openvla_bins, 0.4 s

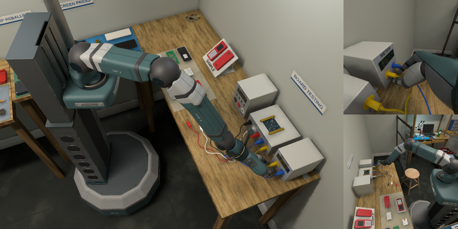R 392 209 1133, 69 17 70, 36 76 -55, 7, tips 15 32 125, 15 64 127, 6 44 73. Base. Camera 1908, -2 -56 -83

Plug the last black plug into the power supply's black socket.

129 128 128 128 128 128 18 128 129 128 129 122 129 128 128 128 128 128 128
